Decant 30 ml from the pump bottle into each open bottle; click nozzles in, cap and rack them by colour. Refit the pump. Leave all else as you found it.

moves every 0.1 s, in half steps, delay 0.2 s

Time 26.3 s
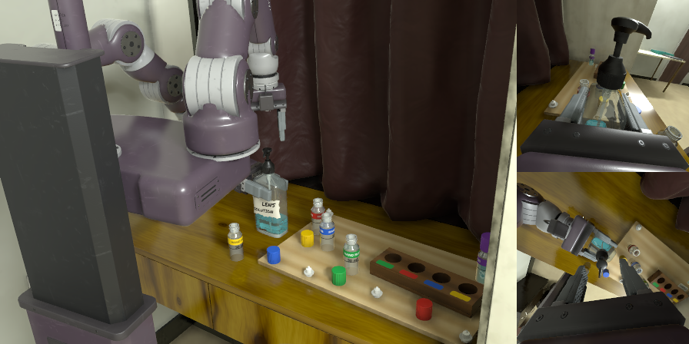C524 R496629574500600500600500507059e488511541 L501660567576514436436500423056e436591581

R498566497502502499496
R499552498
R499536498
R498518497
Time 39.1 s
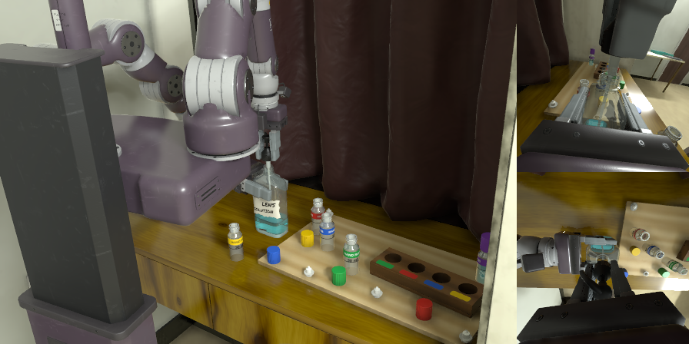C524 R495638574500600500591500459029e489519545 L501660567576514436436500424056e436591581

R499384498
R499386498
R500396500
R500418500
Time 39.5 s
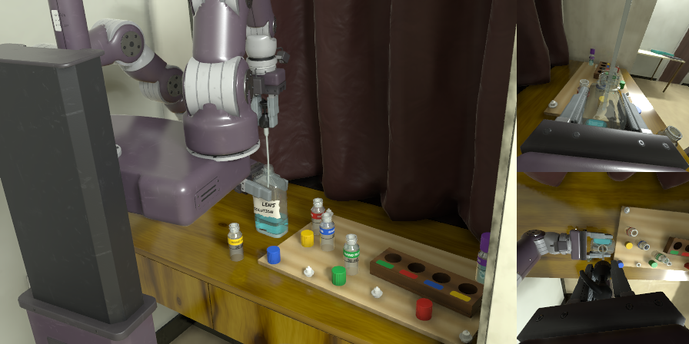C524 R495612574500600501591500459029e486502528 L501660567576514436436500423056e436591581

R501444497
R509472492498508501500
R520492486500518500500 L501498497499500503500
R536502474500530500500 L502490496498500508500
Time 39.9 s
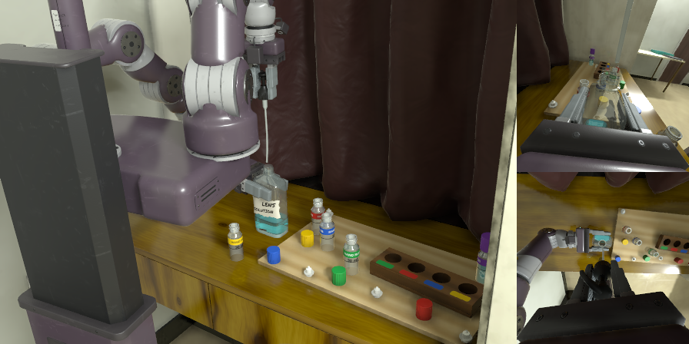C524 R496600573500600500590500457029e485498521 L501660567576514436436500423056e436591581

R552506462500542500500 L505484492494498518500
R569506449499556498500 L509488488488496531500
R585508439499568498500 L513496483483496541500
R597510432499576498500 L515500482481496546500
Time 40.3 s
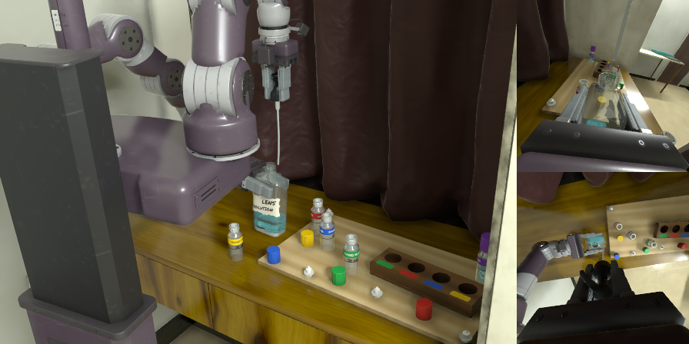C524 R507601566499600500574501432029e489497518 L502659566574521436438488423056e438585580

R604512428499582498500 L515502482482496548500
R605510427498586497500 L512504481483496550500
R604510425498586497500 L512502481483496550500
R606510424498586497500 L512500481482496548500
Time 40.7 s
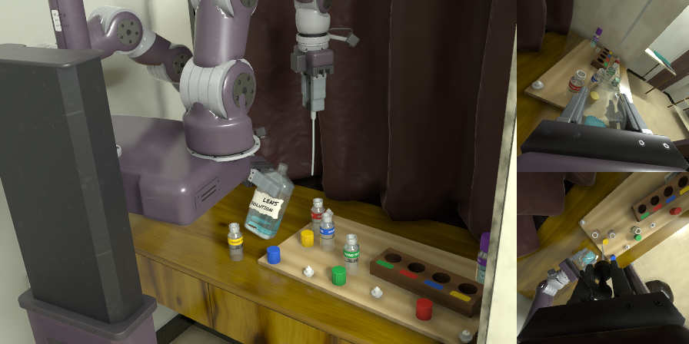C524 R528604552499600501524501403029e498497513 L505660562566537434450457425056e443577579

R605510427498584497500 L510502482482494548500
R605510427498584497500 L509502483483494545500
R605512427496584498500 L509500483484496543500
R600512430496582498500 L508500486485496537500
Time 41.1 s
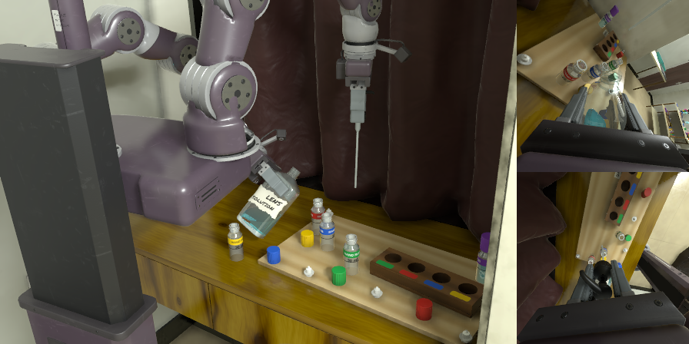C524 R551606537499600501464500407029e510500508 L508660558552550431472433431056e449573576

R593510434498576497500 L506500487488496531500
R576506445498564497500 L503498489490498527500
R562504456499550498500 L500498488491498524500
R542502470499536498500 L502498492491498520500
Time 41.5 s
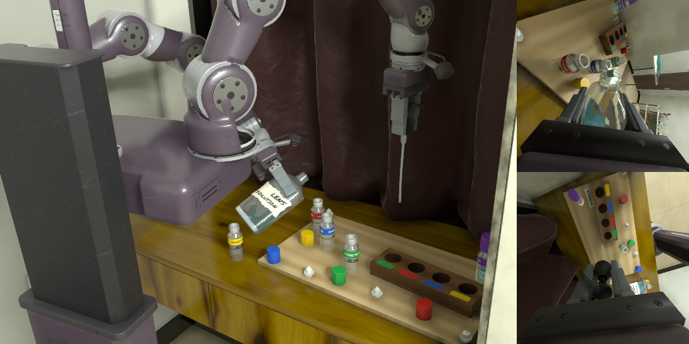C524 R570609523499600500421500439029e522505503 L510661555541555427491423437056e453573575

R527502479499524498500 L500500493493498519500
R513500490499512498500 L501498495493498516500
L500498493494498513500
L501498495495498510500
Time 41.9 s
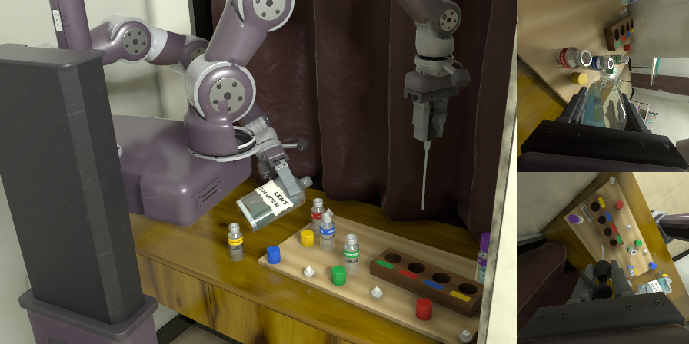C524 R577609519499600500411499455029e526508502 L510661554535556425502419441056e454575574

L500500496496498509500
L500500496496498509500
L500500496497500511500
L500502496496500509500
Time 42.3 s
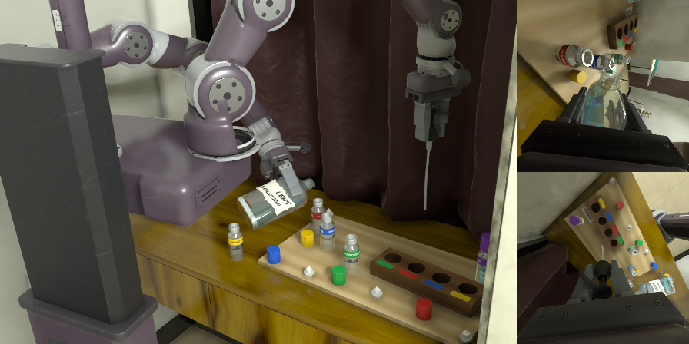C524 R578609519500600500411500455029e526508502 L511661553531556423509418444056e456577573

L502502496497498507500
L500504496497498507500
L501506497499498505500
L499512498499498505500
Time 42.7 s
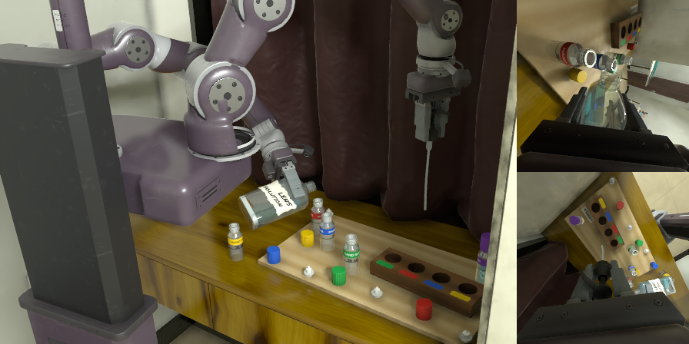C524 R578609519500600500411500455029e526508502 L512663552528556422515417446056e456579573

L499514498499496505500
L497510499498498504500
hold
hold
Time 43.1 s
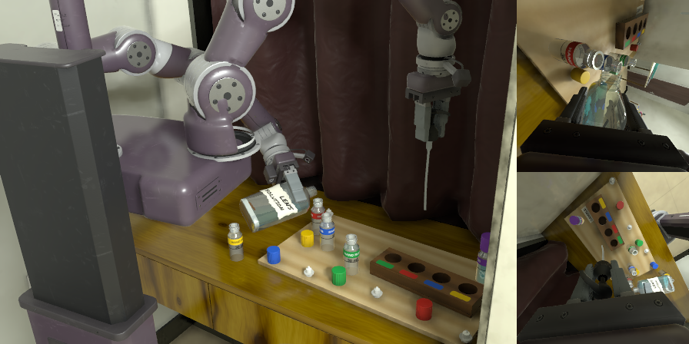C524 R578609519500600500411500455029e526508502 L512665552527556422519417447056e456583572

hold
hold
hold
R496496500
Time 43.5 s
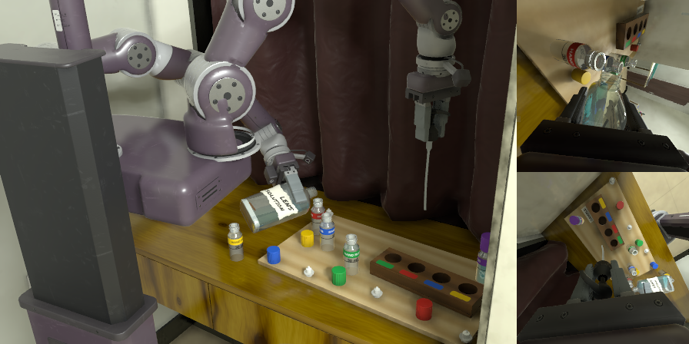C524 R578609519500600500411500455029e526508502 L512666552527556422518417447056e456583572

L496496500
hold
R495498499
hold
